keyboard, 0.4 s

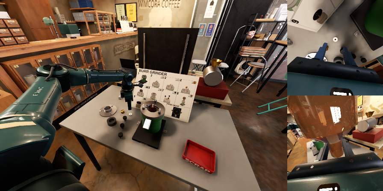R 515 255 226, -60 -1 80, 80 0 60, 42. L -95 441 522, -1 100 0, 21 0 -98, 50. Base. Head 29 35. Camera 531, 0 57 82, 100 0 0

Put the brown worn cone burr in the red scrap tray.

R> x10 L> d5 r86 s3 e1
